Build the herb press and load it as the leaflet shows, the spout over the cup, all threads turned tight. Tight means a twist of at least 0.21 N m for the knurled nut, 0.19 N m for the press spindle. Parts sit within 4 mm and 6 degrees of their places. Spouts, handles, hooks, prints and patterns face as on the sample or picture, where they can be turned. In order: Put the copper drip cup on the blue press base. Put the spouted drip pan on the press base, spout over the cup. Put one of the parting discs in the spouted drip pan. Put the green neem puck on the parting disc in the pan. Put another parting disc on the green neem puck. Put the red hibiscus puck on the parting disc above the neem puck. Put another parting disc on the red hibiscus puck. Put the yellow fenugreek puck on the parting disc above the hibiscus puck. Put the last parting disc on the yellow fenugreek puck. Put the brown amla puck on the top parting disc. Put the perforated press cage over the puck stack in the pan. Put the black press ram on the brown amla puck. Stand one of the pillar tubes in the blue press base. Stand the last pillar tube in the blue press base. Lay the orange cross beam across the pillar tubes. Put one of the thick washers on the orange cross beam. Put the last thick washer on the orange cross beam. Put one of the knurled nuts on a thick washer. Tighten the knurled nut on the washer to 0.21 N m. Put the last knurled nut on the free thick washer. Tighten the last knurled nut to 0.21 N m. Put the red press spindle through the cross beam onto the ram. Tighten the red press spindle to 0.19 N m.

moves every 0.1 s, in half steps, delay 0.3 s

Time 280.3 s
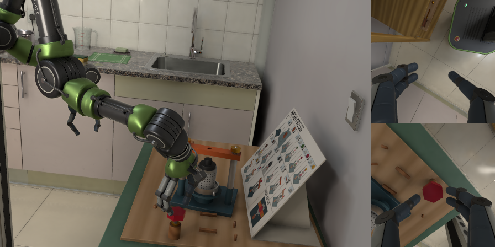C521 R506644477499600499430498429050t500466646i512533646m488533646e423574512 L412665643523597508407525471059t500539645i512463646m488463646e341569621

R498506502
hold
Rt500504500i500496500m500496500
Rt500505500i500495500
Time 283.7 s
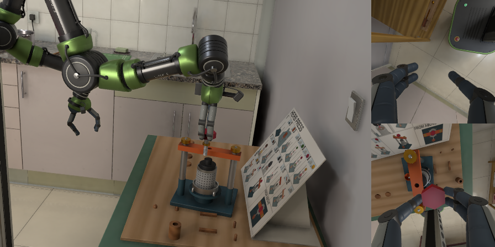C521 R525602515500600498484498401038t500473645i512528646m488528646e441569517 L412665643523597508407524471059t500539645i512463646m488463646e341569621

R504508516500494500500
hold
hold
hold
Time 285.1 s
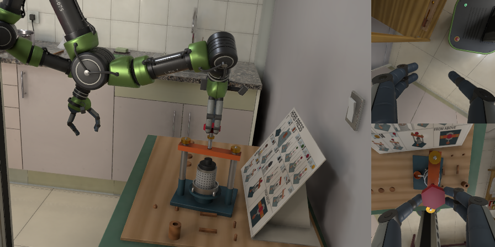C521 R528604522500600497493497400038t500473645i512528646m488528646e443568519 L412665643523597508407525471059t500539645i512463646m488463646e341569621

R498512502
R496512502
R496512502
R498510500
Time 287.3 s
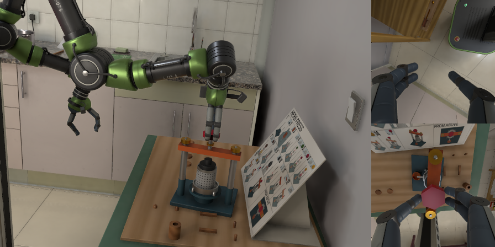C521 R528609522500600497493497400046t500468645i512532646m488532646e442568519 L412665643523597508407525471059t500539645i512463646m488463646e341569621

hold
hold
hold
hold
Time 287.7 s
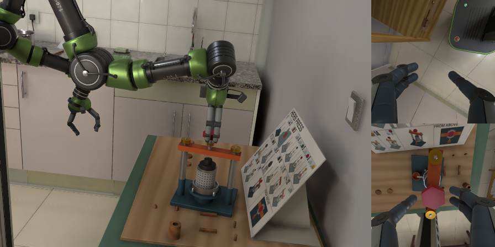C521 R528609522500600497493497400065t500458645i512541646m488541646e442568519 L412665643523597508407525471059t500539645i512463646m488463646e341569621

R496498500
R496498498
R496496494502500500500
R498496492
R498496492504500500500
R498496492
R498494490
R508496484502500498500
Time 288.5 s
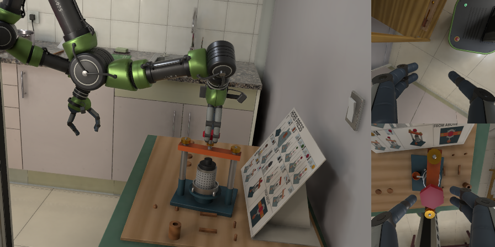C521 R527608521500600498493498400065t500458645i512541646m488541646e442568519 L412665643523597508407525471059t500539645i512463646m488463646e341569621

R524496479
R535498469
R535500461
R521500452
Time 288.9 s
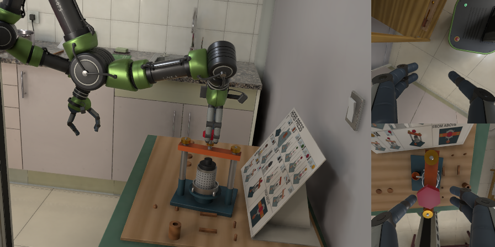C521 R528608519500600500493500400065t500458645i512541646m488541646e444567517 L412665643523597508408525471059t500539645i512463646m488463646e341569621

R507500450
R489498452
R475498455
R461498465t500502500
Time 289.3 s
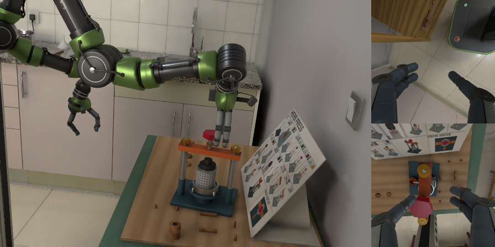C521 R534608513500600500493500400067t500457645i512541646m488541646e449564514 L412665643523597508407524471059t500539645i512463646m488463646e341569621

R450500477
R446500495
R446500509
R451498525t500499501
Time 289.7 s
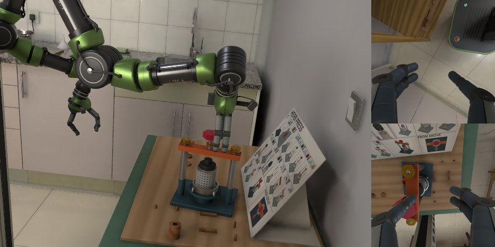C521 R530608505501600500493500400065t500458645i512541646m488541646e446566512 L412665643523597508407525471059t500539645i512463646m488463646e341569621

R459500537500500502500
R475500547
R489500552t500497500
R507500550
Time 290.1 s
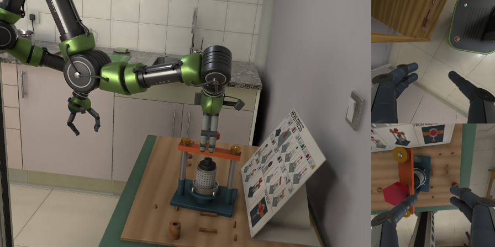C521 R522608506501600500493500400063t500460646i512541646m488541646e438570514 L412665643523597508407525471059t500539645i512463646m488463646e341569621

R521498546
R535498535t500497500
R544498523
R548500507
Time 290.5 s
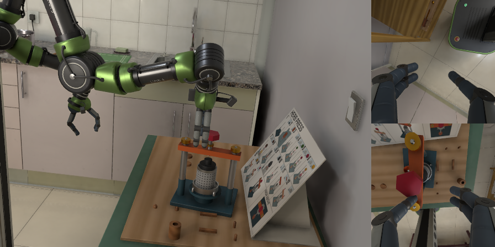C521 R520609514500600500493500400064t500459646i512541646m488541646e436571517 L412665643523597508408525471059t500539645i512463646m488463646e341569621

R550500493
R542500477
R535498465t500502499
R521498454
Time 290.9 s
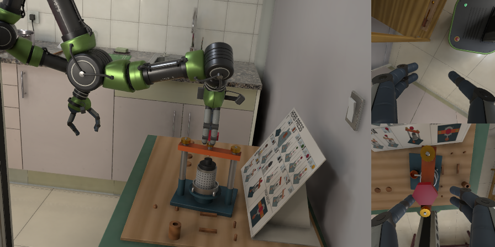C521 R527609519500600500493500400068t500456646i512541646m488541646e442568517 L412665643523597508408525471059t500539645i512463646m488463646e341569621

R507498450t500503499
R489498452t500503500
R475498455t500503500
R461498465t500503500
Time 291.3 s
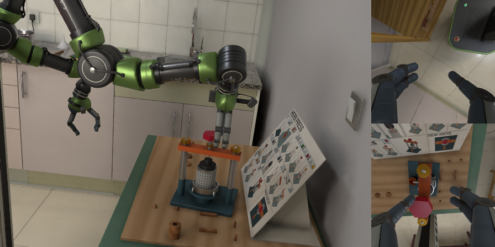C521 R534609513500600500493500400068t500456645i512541646m488541646e450564514 L412665643523597508407524471059t500539645i512463646m488463646e341569621

R450500477
R446500495
R446500509t500500501
R451500525t500499501
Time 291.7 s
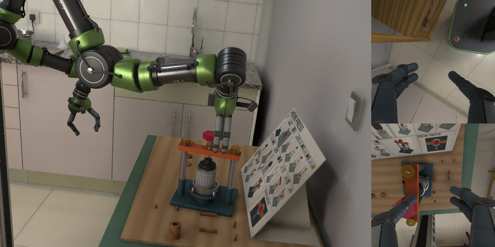C521 R531609505500600500492500400065t500458645i512541646m488541646e448565512 L412665643523597508407525471059t500539645i512463646m488463646e341569621

R459500537
R475498545t500497500
R489498550t500497500
R507500550t500496500
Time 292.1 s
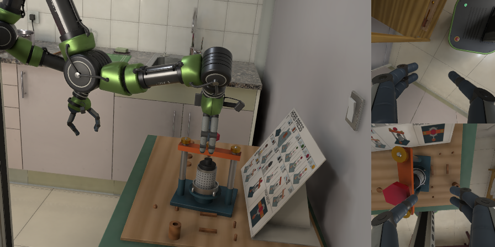C521 R522609506500600500493500400063t500461646i512541646m488541646e438570514 L412665643523597508408525471059t500539645i512463646m488463646e341569621

R521500546
R535500537t500497500
R543498525t500498500
R550500509
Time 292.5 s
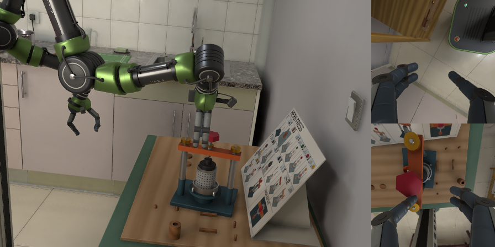C521 R520609514500600500493500400065t500459646i512541646m488541646e437570517 L412665643523597508408525471059t500539645i512463646m488463646e341569621

R550498493
R542500477t500501500
R533498465
R519498454t500502500
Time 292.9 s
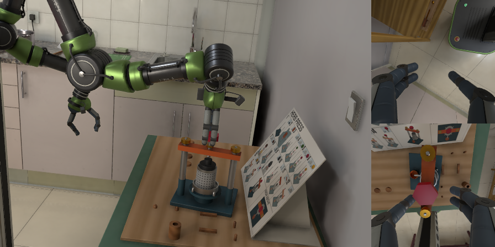C521 R528610519500600500493500400068t500456646i512541646m488541646e444567517 L412665643523597508407525471059t500539645i512463646m488463646e341569621

R507498448t500503500
R489500450
R475500455
R461500467t500503500
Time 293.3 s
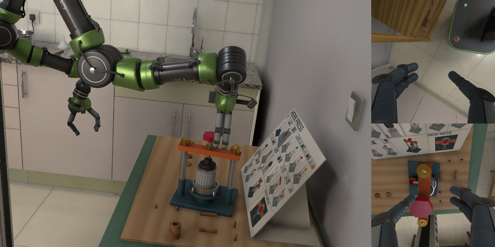C521 R534610513500600500493500400068t500455646i512541646m488541646e449564514 L412665643523597508407525471059t500539645i512463646m488463646e341569621

R450498477
R446500495
R446498509
R451500525
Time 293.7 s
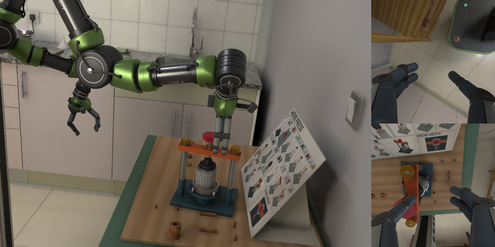C521 R530610505500600500492500400065t500459646i512541646m488541646e446566512 L412665643523597508407525471059t500539645i512463646m488463646e341569621

R461500537t500498499
R475500545
R489500550t500497500
R507500550t500496500
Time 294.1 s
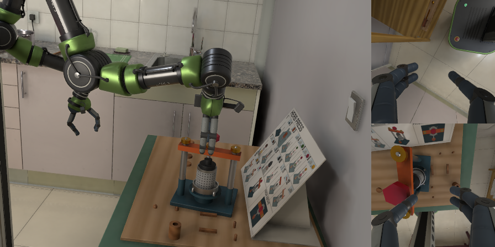C521 R522610506500600500493500400063t500461646i512541646m488541646e438570514 L412665643523597508408525471059t500539645i512463646m488463646e341569621

R521498546
R535498537t500496500
R543498525
R538500517t500499501
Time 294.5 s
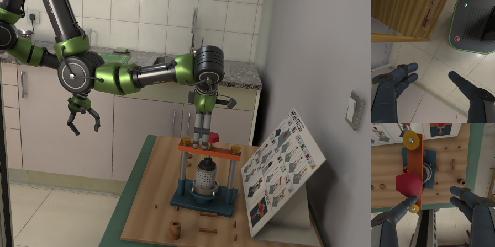C521 R520610515500600500493500400065t500459645i512541646m488541646e437570517 L412665643523597508408525471059t500539645i512463646m488463646e341569621

R522498510
R506498508t500501501
Rt500502500
hold
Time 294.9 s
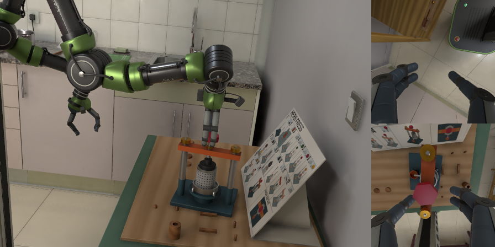C521 R527610519500600500493500400068t500455645i512541646m488541646e442568518 L412665643523597508407524471059t500539645i512463646m488463646e341569621

hold
hold
R514500488t500501500
R530500477
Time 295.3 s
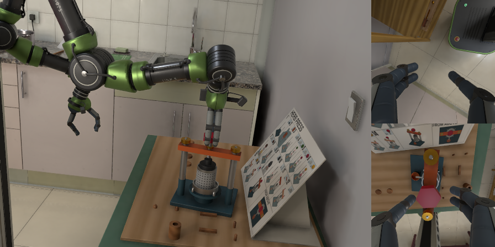C521 R527610520500600500493500400067t500457646i512541646m488541646e442568518 L412665643523597508408525471059t500539645i512463646m488463646e341569621

R537498465
R529500459
R515500452
R501498448
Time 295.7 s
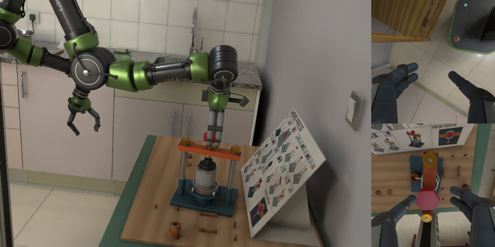C521 R531610518500600500493500400066t500457646i512541646m488541646e447566516 L412665643523597508408525471059t500539645i512463646m488463646e341569621

R483498452
R471498457t500502499
R457500471
R448500483t500502499
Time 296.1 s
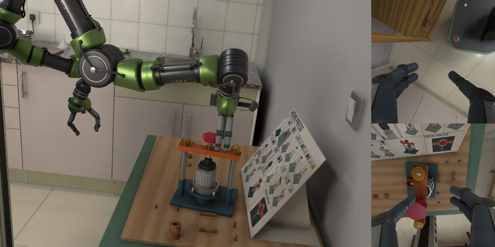C521 R534610509500600500493500400067t500457646i512541646m488541646e449564513 L412665643523597508407524471059t500539645i512463646m488463646e341569621

R444500501t500501500
R448498513t500499500
R455498529t500498501
R465500541
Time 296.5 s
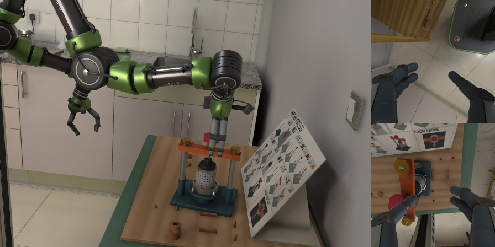C521 R527611504500600500492500400063t500460645i512541646m488541646e443567512 L412665643523597508407525471059t500539645i512463646m488463646e341569621

R479500550t500497501
R495500552
R513500550t500497500
R527500543t500497500
